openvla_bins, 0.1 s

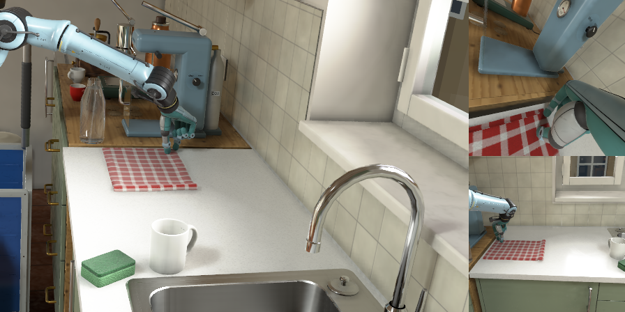R -196 -28 2049, -11 93 34, 48 -25 84, 12, tips 18 34 148, 18 77 149, 8 52 89, -12 48 79, -26 46 71. Camera 711, 11 -93 -34

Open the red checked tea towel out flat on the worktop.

128 128 128 128 128 128 28 128 128 128 128 128 128 128 128 128 128 128 128 128 128 128
